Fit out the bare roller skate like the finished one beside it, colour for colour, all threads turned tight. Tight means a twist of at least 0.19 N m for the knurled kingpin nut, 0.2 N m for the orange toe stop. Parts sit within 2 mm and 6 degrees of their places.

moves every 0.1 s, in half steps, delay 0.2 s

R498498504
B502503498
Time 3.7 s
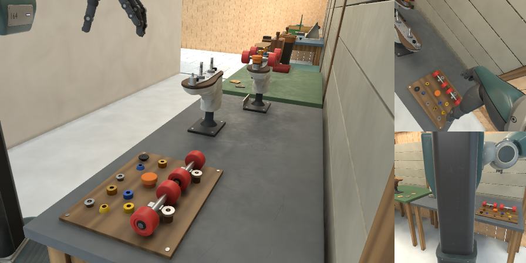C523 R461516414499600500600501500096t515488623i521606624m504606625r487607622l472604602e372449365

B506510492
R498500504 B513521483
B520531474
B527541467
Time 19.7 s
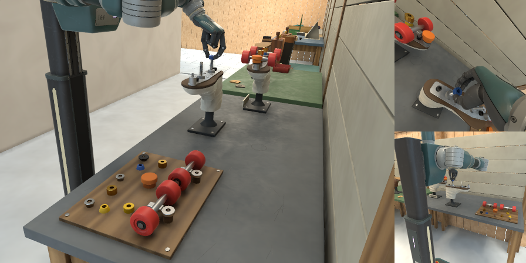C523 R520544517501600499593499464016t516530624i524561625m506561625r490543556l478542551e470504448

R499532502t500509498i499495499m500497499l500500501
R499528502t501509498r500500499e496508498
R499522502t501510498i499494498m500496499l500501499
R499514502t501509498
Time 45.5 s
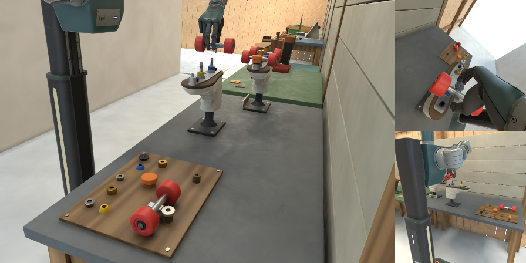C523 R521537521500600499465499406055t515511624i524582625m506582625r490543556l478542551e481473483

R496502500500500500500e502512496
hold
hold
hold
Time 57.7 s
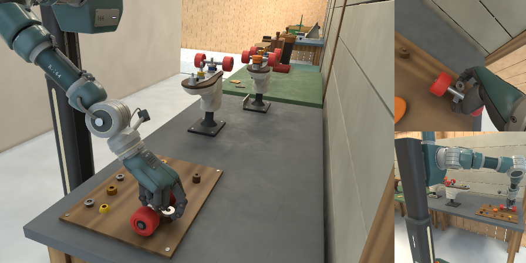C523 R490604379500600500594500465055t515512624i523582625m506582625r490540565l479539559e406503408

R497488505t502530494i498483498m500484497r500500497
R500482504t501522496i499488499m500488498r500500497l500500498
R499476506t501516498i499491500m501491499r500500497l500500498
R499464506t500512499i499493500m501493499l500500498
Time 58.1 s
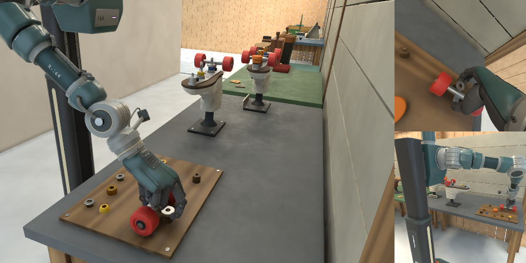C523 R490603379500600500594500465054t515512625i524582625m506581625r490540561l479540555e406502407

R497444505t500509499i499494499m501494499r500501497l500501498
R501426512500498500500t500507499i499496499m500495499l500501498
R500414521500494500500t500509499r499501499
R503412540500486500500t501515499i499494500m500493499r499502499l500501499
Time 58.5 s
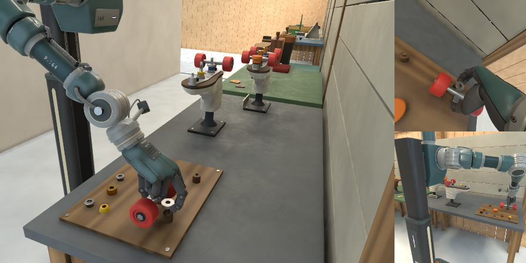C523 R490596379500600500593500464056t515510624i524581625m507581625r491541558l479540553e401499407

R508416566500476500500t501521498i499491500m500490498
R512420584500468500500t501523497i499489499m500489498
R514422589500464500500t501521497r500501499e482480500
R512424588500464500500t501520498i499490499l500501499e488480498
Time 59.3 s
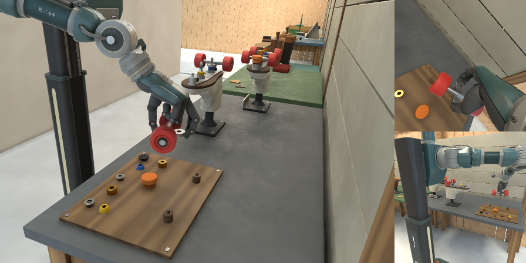C523 R494564405501600500600499501055t515511624i524581625m506581625r490543556l478542551e391491407

R512424588500464500500t501515499
R512424588500464500500m500493499
R514424589500464500500t501516499e527476501
R513428591500464500500t501518498m500492499e538474502
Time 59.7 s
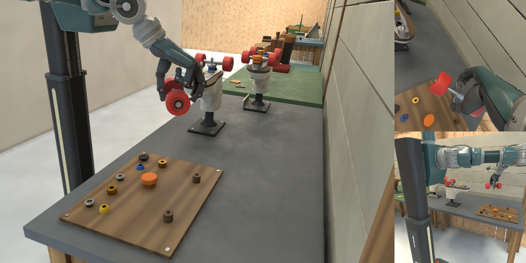C523 R497547424500600500596500528055t515510625i524581625m506581625r490543556l478542551e394488407

R514436598500462500500t501519498i499492500e544476503
R514448602502460501500m500491498e550478504
R515458608500456500500t501518498
R516472610499456502500
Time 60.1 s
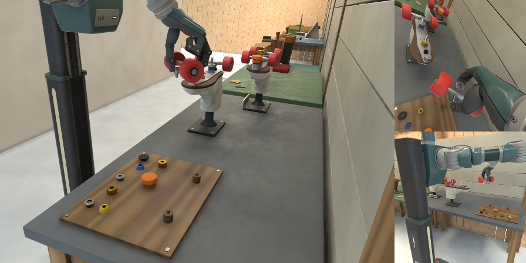C523 R500535440501600500587500549055t515511625i524582625m506581626r490543556l478542551e402483407

R517484613500454500500
R517494613500454500500
R517500613500454500500e583490523
R516508610500456500500
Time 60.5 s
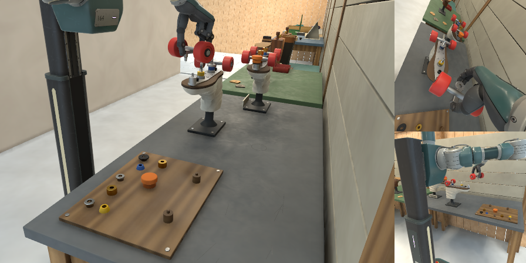C523 R504531462500600500568500574055t515511625i524581626m506581625r490543556l478542551e417481409

R514510605500458500500
R511520585500466500500t501517498m500492498
R507530556500478500500
R501532528
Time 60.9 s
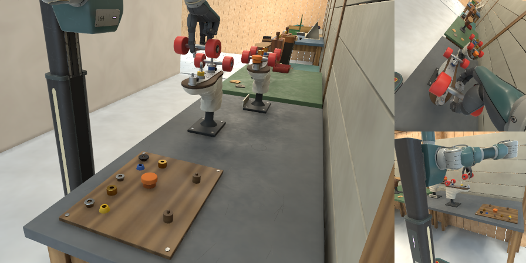C523 R508532483500600500542500591055t515511625i524581626m506581625r490543556l478542551e434481415

R499524511
R498512504500500500500
hold
hold
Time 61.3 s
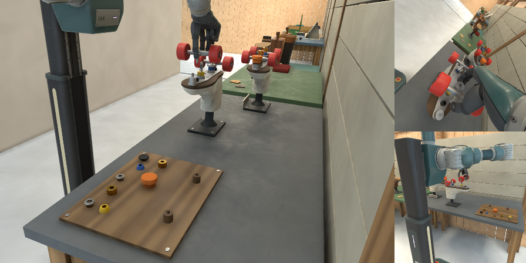C523 R509538488500600500536500593055t515511625i524581626m506581625r490543556l478542551e437483417

hold
hold
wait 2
R499498502e498496499
Re498496499
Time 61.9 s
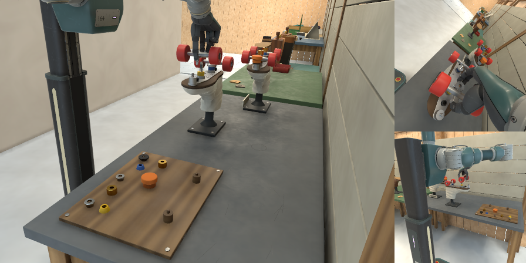C523 R509539488500600500536500593055t515511625i524581626m506581625r490543556l478542551e437483417

R499500502
hold
hold
hold
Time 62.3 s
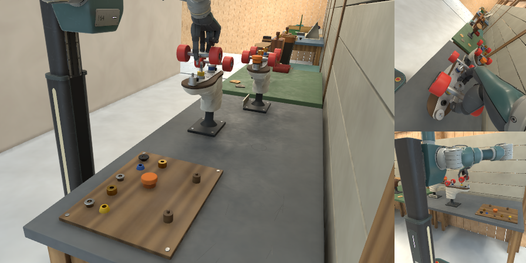C523 R509539488500600500536500593055t515511625i524581626m506581625r490543556l478542551e437483417

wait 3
R498508504502498501500
R498518504504498502500
R498522504
R499516502
R499510502
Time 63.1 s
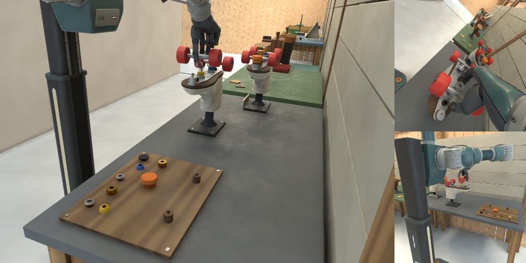C523 R509541488499600501535499594055t515511625i524581626m506581625r490543556l478542551e438485417

R498506504
R498504504
hold
hold
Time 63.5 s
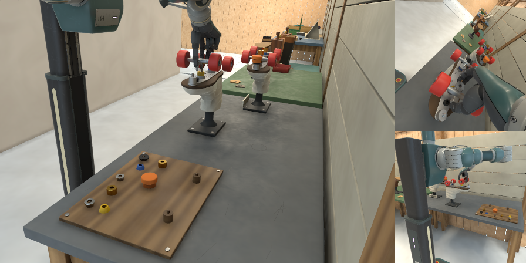C523 R509544488499600502535499594055t515511625i524581626m506581625r490543556l478542551e438486416

hold
R498510504
R496520503
R497524501
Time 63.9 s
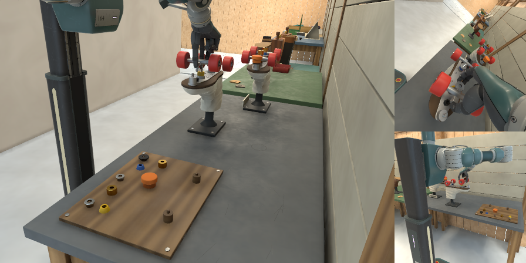C523 R509544488499600502535499594055t515511625i524581626m506581625r490543556l478542551e438486416

R499518502e502504501
R499514502
R498510504
R499508502
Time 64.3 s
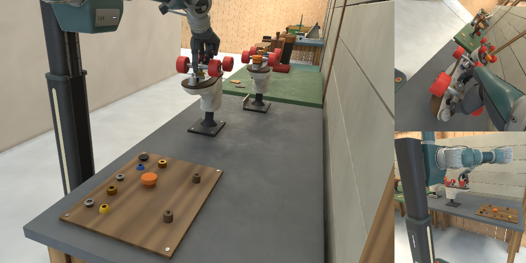C523 R509549488499600502535499594055t515511625i524581626m506581625r490543556l478542551e438488417

R498506504
R498504504
hold
hold
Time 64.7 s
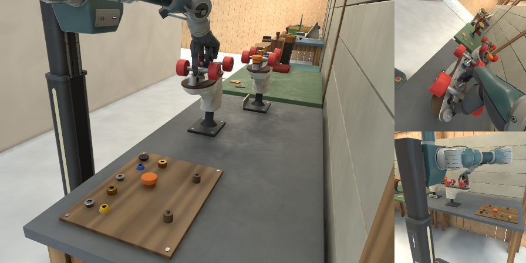C523 R509551488499600502535499594055t515511625i524581626m506581625r490543556l478542551e438489417

R499500502t500514499i499493499m500493499
Rt500505500i500498500m500498500
Rt500499500i500501500m500501500
Rt500499500i500501500m500501500
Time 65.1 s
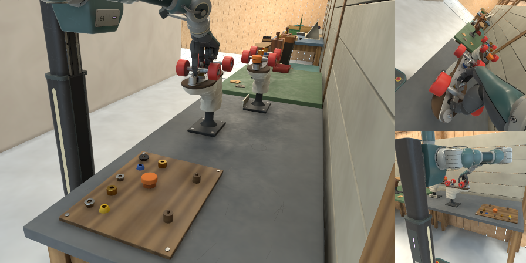C523 R509551488499600501535499594055t515511625i524582626m506581625r490543556l478542551e438489417

Rt500498500i500502500m500502500
Rt500498500i500502500m500502500
Rt500494500i500505500m500506500r500499501l500499501
Rt500495500i500505500r500500503l501497503
Rr500498506l501497504
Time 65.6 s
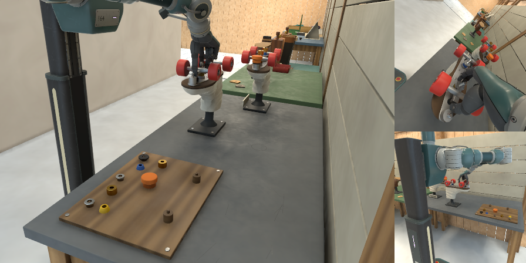C523 R509551488499600501535499594063t515508625i524586626m506586626r490543556l478542551e438489417

Rr500499504l501499505
Rt500496500r500498506l500500504
Rr500499505l500500502
Rt500495499r500499503l500500502
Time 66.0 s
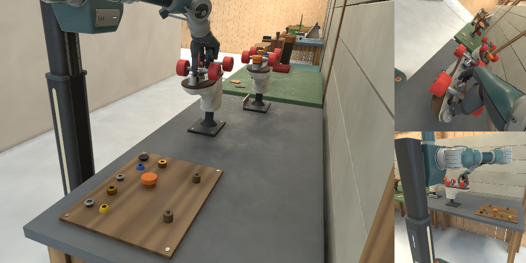C523 R509551488499600502535499594067t515507625i524589626m506589626r490541562l479540556e438489417

Rt500494499r500500502
R497498501l500500502
R497486501t500494499
R499472502t500493500l501500501
R498454504t500497500
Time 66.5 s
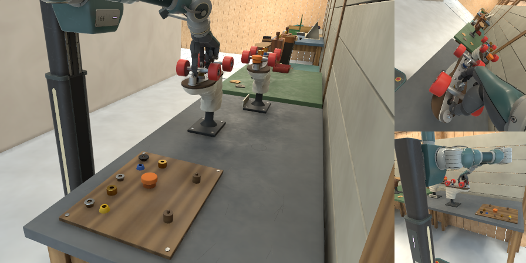C523 R509551488499600501535499594068t515506624i524589626m506589626r490540566l478539559e438488417

R497446505t500501500
R498452504t500503500
R498466504t500503500e501480503
R498482504e503484504
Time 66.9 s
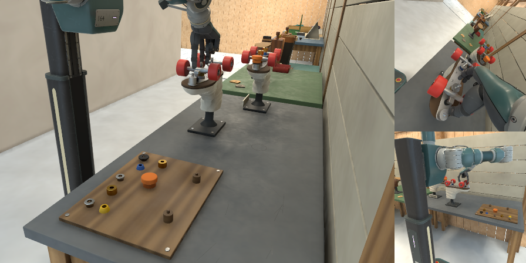C523 R508542488499600501535499594072t515502624i524589626m506589626r490540566l479539559e437485416

R500492504e500496500
hold
hold
hold
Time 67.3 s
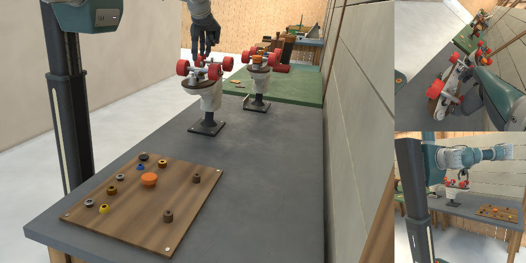C523 R509539488499600501535499594070t515504624i524589626m506589626r490540566l479539559e437483417

Ri499501500m500499500
Rt500496500i498505500m499487497
Rt500491501i495511500m499465480
Rt500486499i494514498m499459462
Rt500488499i493511498m500470458
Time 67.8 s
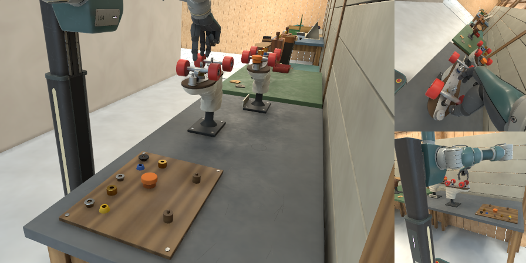C523 R509539488499600501535499594070t515502624i523592626m506582624r490540566l479539559e437483417

Ri497506498
Ri498502499m501497486
Rm501499494
Ri499500500m501500496
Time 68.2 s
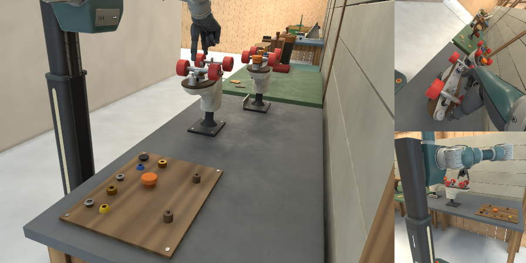C523 R509539488499600501535499594071t515489623i516606624m505544580r490540566l479539559e437483417

Rt500502501i500498501
R493498496500506500500t500512502i500487502
R486496484500516500500t500517502i500482502
R474496464498532499500
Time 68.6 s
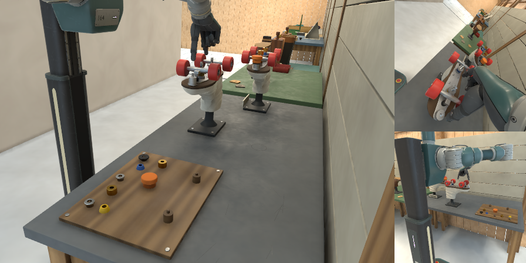C523 R509539488499600501535499593070t515489623i515604624m507544575r490540566l479539559e437483416

R460496447498548499500t500509500i500489500
R451502435500560500500t500509500i500489500
R447510429500566500500t500510500i500489500e392494470
R447524424500568500500t500509500i500489500e392504477
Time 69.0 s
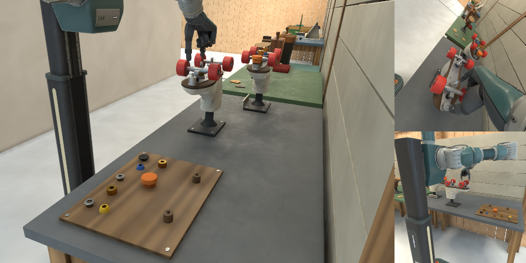C523 R503538479500600501558499582043t515506625i515585626m507544575r490540566l479539559e421482410

R447536424498570499500t500508500i500489500e394516482
R447552424499568502500t500508499i500494499e400528488
R448566427499566502500t500509499i500496499e411536493
R452576432499562502500t500505499i500492499m500500499r500500499e427538497
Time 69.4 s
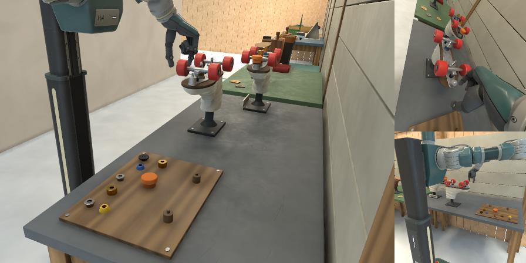C523 R492544464501600501589499546025t515517625i515571626m507544575r490540566l479539559e400484407

R456584438500558500500t501517496i502479494m500500497r500500497l500500498e441534500
R458590442498556499500t500502500i500501500m499500500r500499500l500500501
R460592443498554499500t501511498i501494498m500500499r500500499l500500499
R462592444498552499500t499494502i498513503m500500502r500500502l500500501
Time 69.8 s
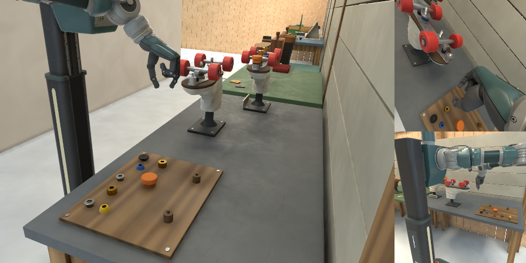C523 R482559450500600501600500505006t516530623i516557622m507544573r490540565l479539558e388491407

R462592444500550500500i499507502m500500501
R461590445500548500500r500500501
R465586447500546500500
R471576460499538502500
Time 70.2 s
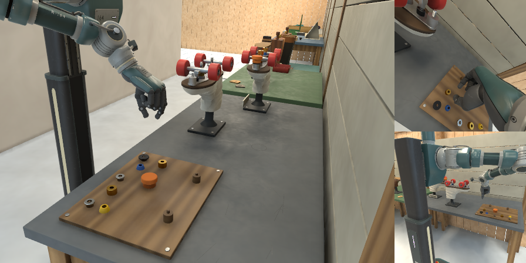C523 R474578438500600501595500470013t515527624i515567625m506544574r490540566l479539559e385496408

R484562475500524500500
R492544489498512499500
R496526498
R499512502
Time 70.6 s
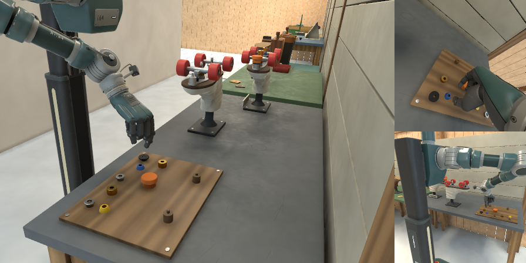C523 R469593431500600501586500449016t515525624i515568625m506544575r490540566l479539559e388499407

hold
hold
R498498504
hold
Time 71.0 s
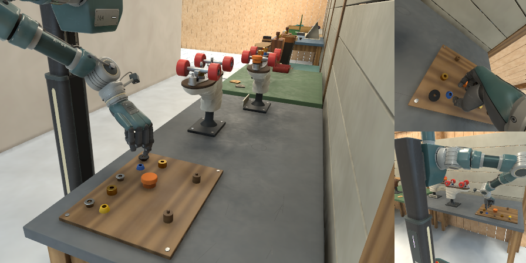C523 R469596431500600500586500448016t515525624i515568625m506544575r490540566l479539559e389500407

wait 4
R501512503e513496498
R501526503e521506500
R501536503e522514501
R499540502e520518501
R499536502e518514500
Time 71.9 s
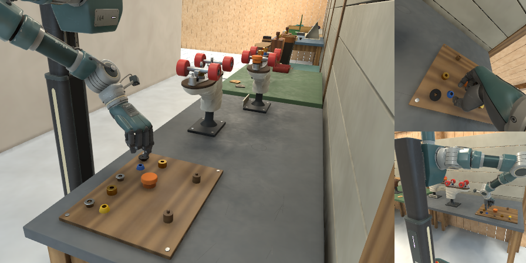C523 R469599431500600500586500449016t515525624i515568625m506544575r490540566l479539559e392501407

R499530502
R498520504
R499512502
R499506502
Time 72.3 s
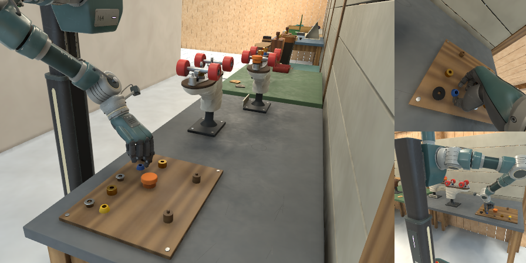C523 R469606431500600500586500448016t515525624i515568625m506544575r490540566l479539559e396504407

R499502502
hold
hold
Rt500506500i500495500
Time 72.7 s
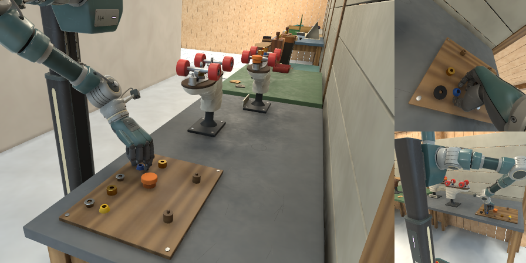C523 R469607431500600500586500448016t515525624i515568625m506544575r490540566l479539559e396505407

hold
Rt500506500i500495500
Rt500505500i500494500
Rt500504500i500494500
Rt500501499i500497499
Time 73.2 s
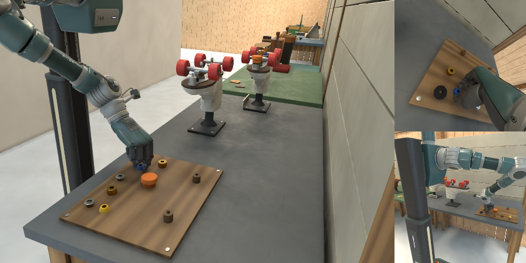C523 R469607431500600500586500449007t515531625i515563626m506544575r490540566l479539559e396505407

Rt501506498i501494498m500500499r500500499
Rt501511496i502491496m500500497r500500497l500500497
R499496502t501512496i502490496l501500497
R499490502t501512497i502490497m500500497r500500497
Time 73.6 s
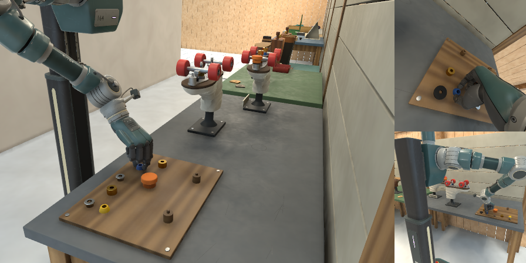C523 R469607431500600500586500448005t515532624i516561625m506544574r490540565l479539559e396505407

R499484502m500500497r500500497l501501498
R498480504i501489497m500500497l500500498
R500466504m500500497r500500497l500500498
R502448505m500500497r500500497l500500498
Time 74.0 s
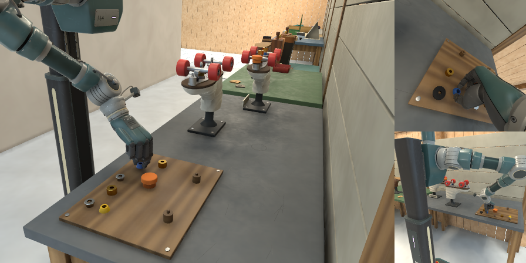C523 R469605431500600500586500448004t515533624i516561625m506544570r490540561l479540555e395503407

R509430518
R520420540m500500497r500501497l500501498
R531414557500502500500e522482498
R535412566m500500497l500501498e536480496
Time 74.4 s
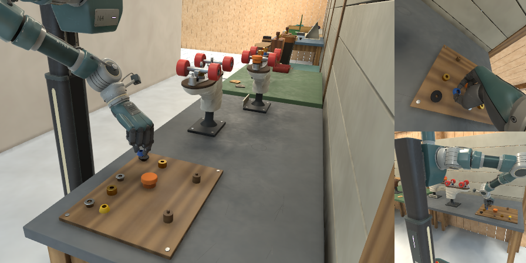C523 R471592434500600500586500448004t515533624i515561625m506544567r490540558l479540553e391500407

R537414567e547480498
R536414569m500501498r499501499l500501499e555478500
R536414569e563480504
R536412569e567476506
